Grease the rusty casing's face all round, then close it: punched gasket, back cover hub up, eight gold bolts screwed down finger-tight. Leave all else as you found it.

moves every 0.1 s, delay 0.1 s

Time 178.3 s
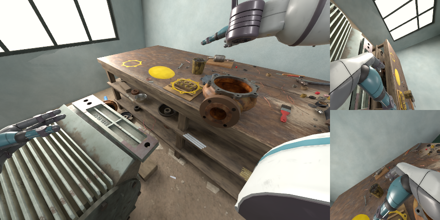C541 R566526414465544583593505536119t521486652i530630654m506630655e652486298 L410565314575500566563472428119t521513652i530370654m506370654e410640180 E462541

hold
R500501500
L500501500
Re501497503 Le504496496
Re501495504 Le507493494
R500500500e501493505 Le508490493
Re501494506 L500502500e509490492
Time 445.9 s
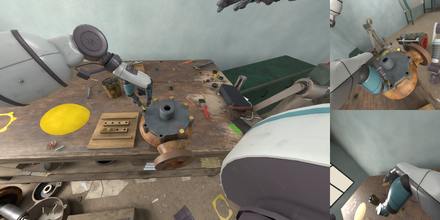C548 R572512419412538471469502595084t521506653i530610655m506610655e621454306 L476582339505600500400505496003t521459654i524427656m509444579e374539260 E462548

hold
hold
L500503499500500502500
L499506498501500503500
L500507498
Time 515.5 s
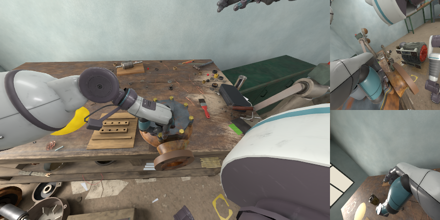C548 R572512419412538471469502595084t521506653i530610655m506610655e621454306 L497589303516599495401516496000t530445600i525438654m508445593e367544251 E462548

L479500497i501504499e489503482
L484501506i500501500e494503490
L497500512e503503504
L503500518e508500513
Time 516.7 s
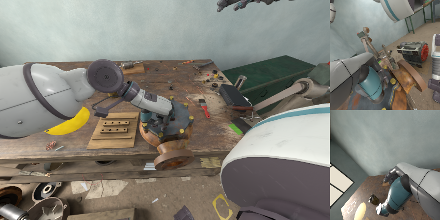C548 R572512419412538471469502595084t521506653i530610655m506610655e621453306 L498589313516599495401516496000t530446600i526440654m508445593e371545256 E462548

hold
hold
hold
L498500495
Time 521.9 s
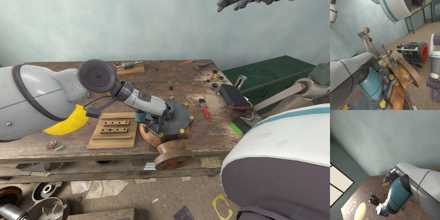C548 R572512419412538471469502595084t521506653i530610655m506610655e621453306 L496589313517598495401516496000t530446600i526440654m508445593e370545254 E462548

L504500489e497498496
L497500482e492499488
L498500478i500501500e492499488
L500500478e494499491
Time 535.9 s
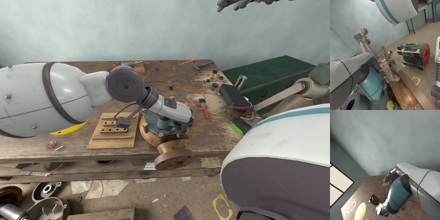C548 R572511419412539471469502595084t521506653i530610655m506610655e621453306 L513589308517598495401517496000t530446600i526441653m508445593e377540264 E462548

L503500521i500499500e508502509
L500501522e506503507
L501501518i499496501e505503506
L512501510i499496501e511500512
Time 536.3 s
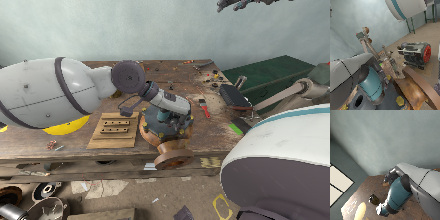C548 R572512419412538471469502595084t521506653i530610655m506610655e621453306 L512589315517598495401516496000t530447600i526442653m508445593e380541267 E462548

L521500503e515496516
L516500494e508495509
L504500488e498496498
L496500482e490497490
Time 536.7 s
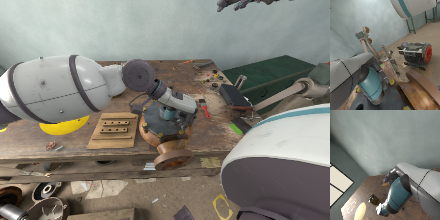C548 R572512419412538471469502595084t521506653i530610655m506610655e621453306 L517589314516599495401516496000t530447600i526441653m508445593e382540270 E462548

L497500479i500498501e493497492
L500501477e493497493
L499500481i501506498e494497494
L489500489i501506498e489501488
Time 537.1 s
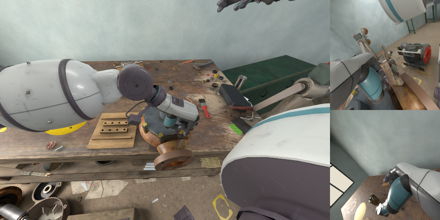C548 R572512419412538471469502595084t521506653i530610655m506610655e621453306 L518589307516599496401516496000t530446600i526439654m508445593e380538268 E462548

L480500497i500502499e486505484
L484500506i500499500e492505490
L496501512e502503502
L504500518e507501509
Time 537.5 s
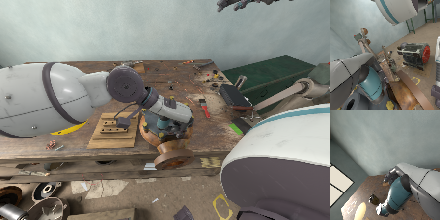C548 R572511419412538471469502595084t521506653i530610655m506610655e621453306 L513589308517598495401517496000t530446600i526441653m508445593e377540264 E462548

L503500521e507503509
L500500522i499498501e506504507
L501501518e505503506
L512501510i499496501e510499511
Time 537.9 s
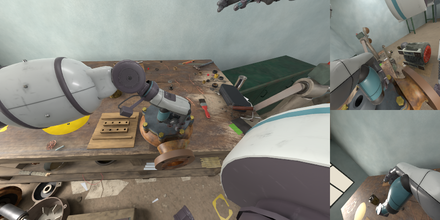C548 R572512419412538471469502595084t521506653i530610655m506610655e621453306 L512589315517598495401516496000t530446600i526442653m508445593e380541267 E462548

L521501503e512496514
L516500495e508495509
L504500488i500501500e498497498
L496500482i500500501e491497491
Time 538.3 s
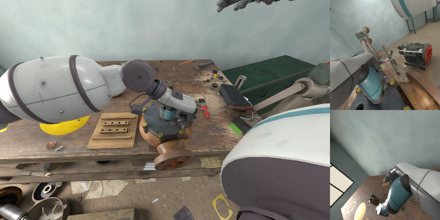C548 R572512419412538471469502595084t521506653i530610655m506610655e621453306 L517589314516599495401516496000t530445600i526440654m508445593e382540270 E462548

L497500479i500498501e493497492
L501501478i501505499e494497494
L500500482i501506498e496497495
L489500490i501506498e489501488
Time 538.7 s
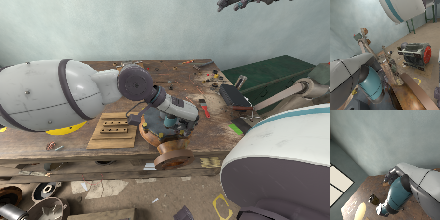C548 R572512419412538471469502595084t521506653i530610655m506610655e621453306 L518589307516599495401516496000t530445600i526439654m508445593e380538268 E462548

L480500497e485505483
L484500506i500502500e493505491
L496500512e503503503
L503500518e509502510
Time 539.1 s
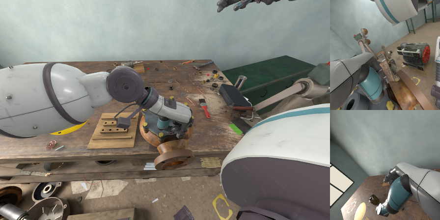C548 R572511419413539471469502595084t521506653i530610655m506610655e621453306 L513589308517598495401517496000t530446600i526441654m508445593e377540264 E462548

L503500521i500499500e508502509
L500500522i499497501e506503507
L501501517e505502506
L512501510i499496501e510500511
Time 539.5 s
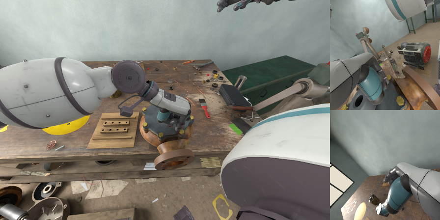C548 R572512419412538471469502595084t521506653i530610655m506610655e621453306 L512589315517598495401516496000t530446600i526441653m508445593e380541267 E462548

L521500504e514496515
L518500500e511496512
L508500500e504498505
hold
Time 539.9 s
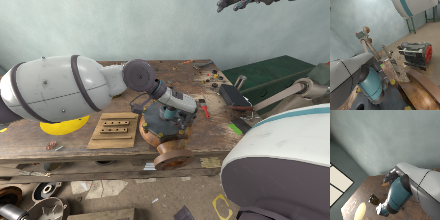C548 R572512419412538471469502595084t521506653i530610655m506610655e621453306 L518589316516599495401516496000t530446600i526441653m508445593e383540272 E462548

hold
hold
hold
L498500494
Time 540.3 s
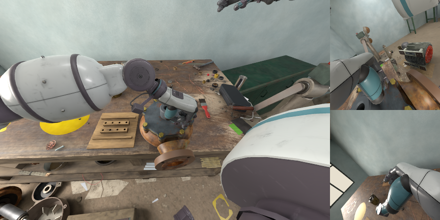C548 R572511419412538471469502595084t521506653i530610655m506610655e621453306 L518589316516599495401516496000t530446600i526441653m508445593e384540271 E462548

L496500488
L496500482
L498500478
L501501476i501504499e494495494
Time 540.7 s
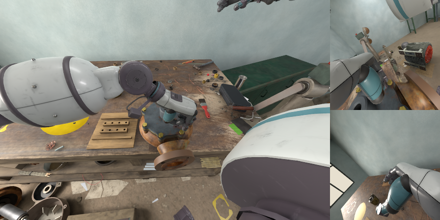C548 R572512419412538471469502595084t521506653i530610655m506610655e621453305 L517588310517599495401516496000t530446600i525434655m508445593e381539268 E462548

L499501480i501507498e496495495
L488500490e489499488
L480500497e485504483
L485501506e491505490
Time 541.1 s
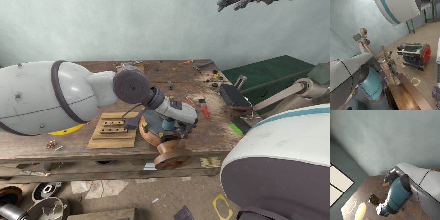C548 R572512419412538471469502595084t521506653i530610655m506610655e621453306 L514589306516599496401516496000t530446600i526441653m508445593e377539264 E462548

L497501512i500499500e501504502
L504500518e507502509
L503499521i500499500e509502510
L500500522i499498501e506503507
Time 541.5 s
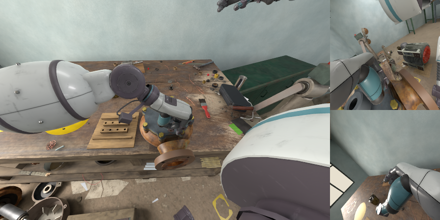C548 R572511419412538471469502595084t521506653i530610655m506610655e621453306 L513589311516599495401516496000t530448600i527445652m508445593e378540266 E462548

L501501518e505503506
L512501511i499496501e511499512
L521500503e512496514
L516500494i500500501e507495508
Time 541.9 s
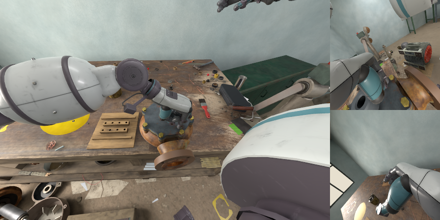C548 R572512419412538471469502595084t521506653i530610655m506610655e621453306 L516589316516598495401516496000t530446600i526441653m508445593e382540270 E462548

L503500488e497497497
L496500482i500501500e491498491
L497500479i500501500e491497491
L501501477e494496494
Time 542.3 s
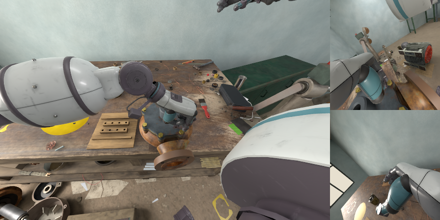C548 R572512419412538471469502595084t521506653i530610655m506610655e621453306 L518589310517599495401516496000t530445600i525434656m508445593e381539268 E462548

L499500482e496497495
L489500490i501506498e490501489
L480500497i500502499e485504483
L485500506i500501500e491505490
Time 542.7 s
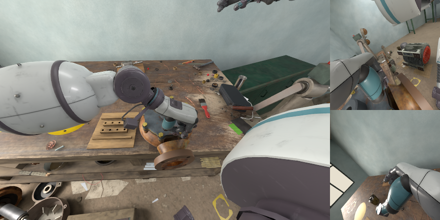C548 R572512419412538471469502595084t521506653i530610655m506610655e621453306 L514589305516599496401516496000t530446600i526441653m508445593e377538264 E462548

L496500512i500499500e502503502
L503501518e509503510
L503500521i500500501e509502510
L499501520i500498501e505503506
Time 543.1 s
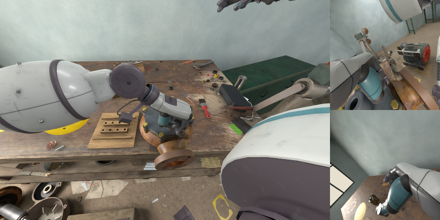C548 R572512419412538471469502595084t521506653i530610655m506610655e621453306 L513589312516599495401516496000t530446600i527446651m508445593e378540266 E462548

L499501516i499496502e506503506
L511501510i499494502e510500511
L521500504i499498501e515496516
L516500495i500499500e507495508
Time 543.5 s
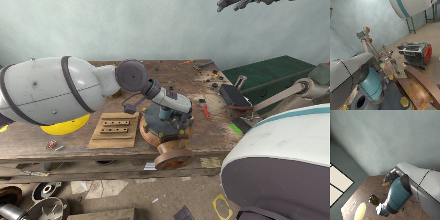C548 R572512419412538471469502595084t521506653i530610655m506610655e621453306 L516589316517598495401516496000t530446600i526440654m508445593e383540270 E462548

L504500488e498497498
L496500482e491497491
L497500479i500498501e491497491
L501500478i501505499e494496494
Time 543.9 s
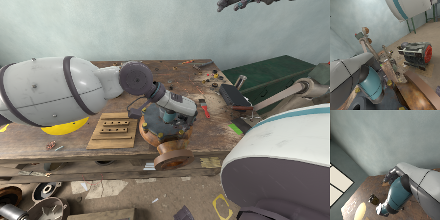C548 R572512419412538471469502595084t521506653i530610655m506610655e621453306 L517589310516599495401516496000t530445600i525432656m508445593e381538269 E462548

L500500482i501510497e494497494
L490500490e490501489
L480500497i500502499e487504484
L485500506i500501500e491505490
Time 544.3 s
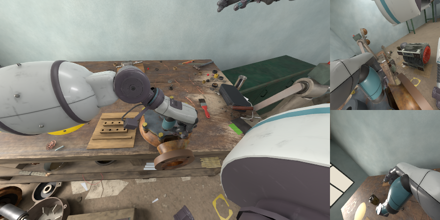C548 R572512419412538471469502595084t521506653i530610655m506610655e621453306 L514589305516599496401516496000t530445600i526442653m508445593e377538264 E462548

L496500512i500499501e502503502
L503501518e507503509
L503501521e509503510
L500501521i499496501e506503507
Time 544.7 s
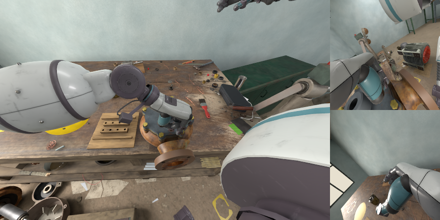C548 R572512419412538471469502595084t521506653i530610655m506610655e621453306 L513589312516599495401516496000t530447600i527445652m508445593e378540266 E462548

L501500517e505502506
L511501510i499495502e510500511
L521500504e515496516
L516500495i500499501e507495508
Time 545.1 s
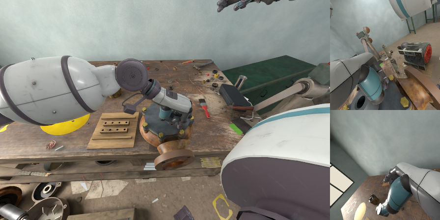C548 R572512419412538471469502595084t521506653i530610655m506610655e621453306 L516589316516598495401516496000t530446600i526440654m508445593e382540270 E462548

L504500488e498497498
L496500482i500501500e491497491
L497500479i500502499e491497491
L500500478i500503499e495497494
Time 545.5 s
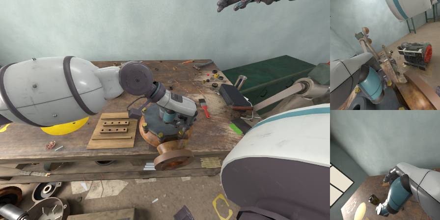C548 R572512419412538471469502595084t521506653i530610655m506610655e621453306 L518589310517599495401516496000t530445600i525433656m508445593e381538269 E462548

L500501482i501505499e494497494
L489500490i500503499e489501488
L480500497i501504499e485504483
L484500506i500502499e493505491
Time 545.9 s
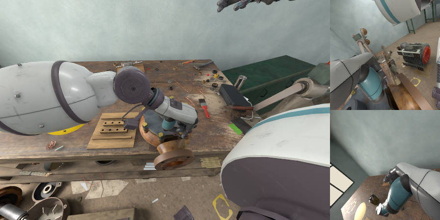C548 R572512419412538471469502595084t521506653i530610655m506610655e621453306 L514589306516599496401516496000t530446600i526440654m508445593e377538264 E462548

L496501511e502503502
L504500518e507503509
L503500521i500499500e509502510
L500500522i500498501e506503507
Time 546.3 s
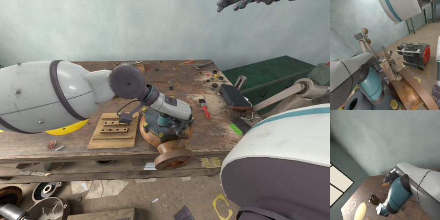C548 R572512419412538471469502595084t521506653i530610655m506610655e621453306 L513589311517599495401516496000t530448600i527445652m508445593e378540266 E462548

L501501517e505503506
L512501510i499497501e510500511
L521501504i499499500e513497515
L518500501e511495512
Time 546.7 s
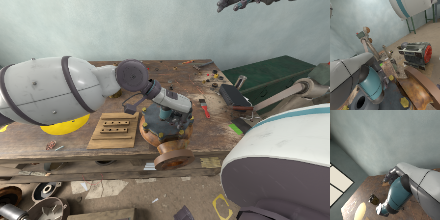C548 R572512419412538471469502595084t521506653i530610655m506610655e621453306 L516589316517598495401516496000t530446600i526441653m508445593e382540270 E462548

Li500499500e503498504
hold
Li500501500
Li500502500
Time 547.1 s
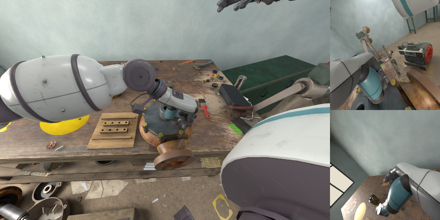C548 R572512419412538471469502595084t521506653i530610655m506610655e621453306 L518589316516599495401516496000t530445600i526440654m508445593e384539271 E462548

Li500501500
hold
L501497500i500499500
L501494501
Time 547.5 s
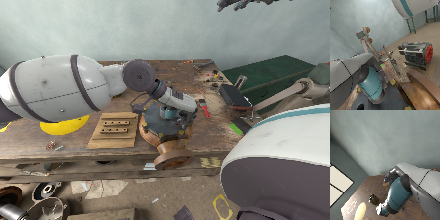C548 R572512419412538471469502595084t521506653i530610655m506610655e621453306 L518589316516599495401516496000t530446600i526440654m508445593e383539271 E462548

L500489501
L500487501
L501490502500497500500
L503495505500492499500e500487499
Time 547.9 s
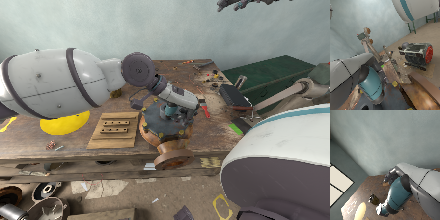C548 R572512419412538471469502595084t521506653i530610655m506610655e621453306 L519584317516599496401516495000t530446600i526441653m508445593e384537272 E462548

L504499508500487499500e498479497
L504498511501483500500
L505499512501481500500
L506498513501480500500
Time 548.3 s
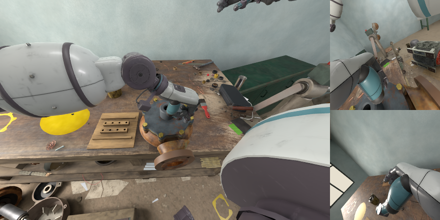C548 R572512419412538471469502595084t521506653i530610655m506610655e621454306 L520584321517599499405516474000t530446600i526441653m508445593e384527271 E462548

L506499513500480500500e507464501
L505498513501481500500e509464503
L506499513501481500500e510470503
L506499513501480499500e511481505
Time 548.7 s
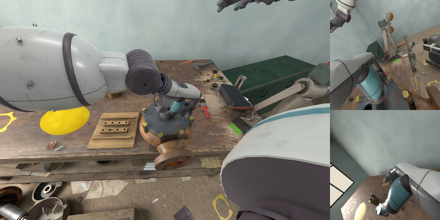C548 R572512419412538471469502595084t521506653i530610655m506610655e621453306 L522583326516599503415515449000t530446600i526441653m508445593e387513272 E462548

L506499513501480499500
L506499512502482500500
L505504509501486500500
L503506507501491500500e505510507
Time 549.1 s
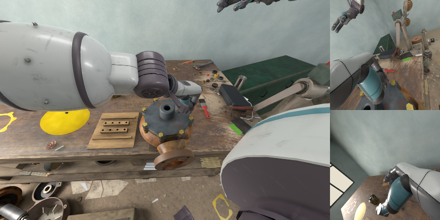C548 R572512419412538471469502595084t521506653i530610655m506610655e621453306 L525584331515599507430516430000t530446600i526441653m508445593e390513275 E462548

L501506504501495500500e501506505
hold
hold
hold
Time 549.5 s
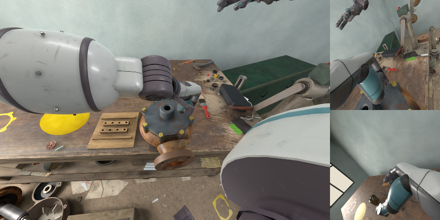C548 R572512419412538471469502595084t521506653i530610655m506610655e621453306 L525585332515599508433516427000t530446600i526441653m508445593e391515276 E462548

hold
hold
L500505501
L499509501
L499510500
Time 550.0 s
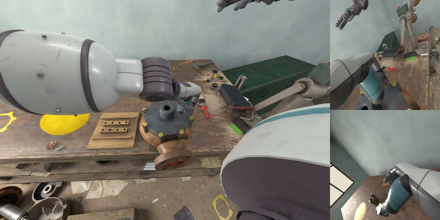C548 R572512419412538471469502595084t521506653i530610655m506610655e621453306 L525587332515599508433516428000t530446600i526441653m508445593e391516276 E462548

L500506499
L502503494
L505501488
L510500484
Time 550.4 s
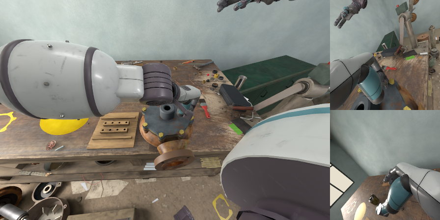C548 R572512419412538471469502595084t521506653i530610655m506610655e621453306 L525589330515599509433516427000t530446600i526440654m508445593e391518276 E462548

L515500483i500499500e507502507
L518500483i500502500e509503509
L514500484i501505499e508501507
L500499483i501506498e498500498
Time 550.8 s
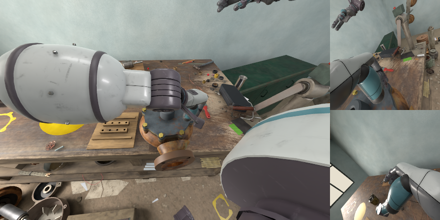C548 R572512419412538471469502595084t521506653i530610655m506610655e621453306 L531589325514599508433516427000t530446600i525438654m508445593e394520279 E462548

L487500483i501503499e487500489
L485500494500500499500i500501500e486499488
L489500507
L490501514
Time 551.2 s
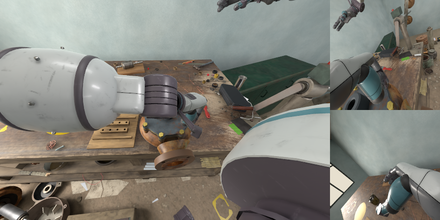C548 R572511419412539471469502595084t521506653i530610655m506610655e622453306 L527589322515598509433517428000t530446600i526442653m508445593e390519276 E462548

L487501516
L484500516i499497501
L487500513
L500500516i499495502
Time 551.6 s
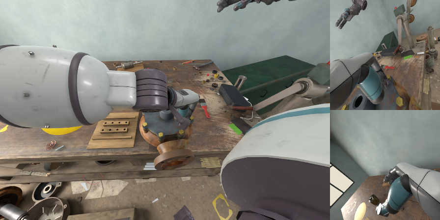C548 R572512419412538471469502595084t521506653i530610655m506610655e621453306 L521589327515598509433517428000t530446600i526442653m508445593e387519273 E462548

L512501518i500499500e515498513
L515500508
L512500494
L511499485i500501500
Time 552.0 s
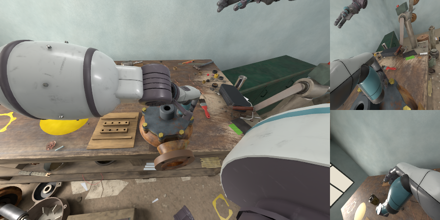C548 R572512419412538471469502595084t521506653i530610655m506610655e621453306 L525589330515599508433516427000t530445600i526440653m508445593e390518276 E462548

L513499483i500501500
L516500484
L513501486i501506498e509501507
L501500484i501506498
